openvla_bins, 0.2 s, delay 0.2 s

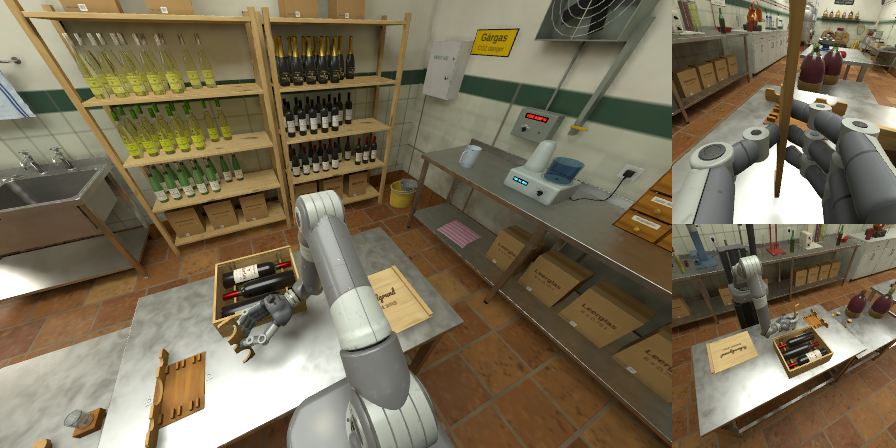R -299 370 734, -76 56 -34, -63 -51 58, 4, tips 0 -16 176, 30 12 178, 0 11 178, -30 11 178. Base. Camera 891, 0 -77 -64

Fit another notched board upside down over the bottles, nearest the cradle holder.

128 115 120 135 125 126 0 128 128 128 128 128 128 128 128 128 128 128 128 128 128 128
